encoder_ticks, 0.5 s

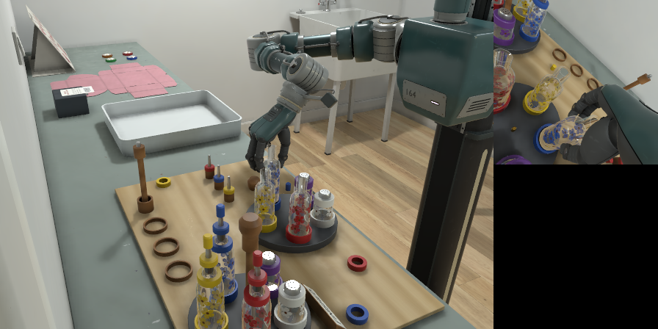R joints 78 43 -82 126 47 -87 77, 483 -46 139, -1 0 -100, 100 9 -1, 34, tips 15 20 124, 24 69 125, 6 69 126, -10 43 56, -22 42 50. Torso joints 623. Base. Camera 930 747 621, -39 -79 -47, -90 44 0
2933,2533,1115,3483,2580,1060,2924,34,15,20,124,24,69,125,6,69,126,-10,43,56,-22,42,50,623,0,0,2048

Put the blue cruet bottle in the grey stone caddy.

2916,2534,1106,3480,2558,1071,2928,19,17,43,119,23,58,122,6,58,121,-10,44,55,-22,42,50,623,0,0,2048
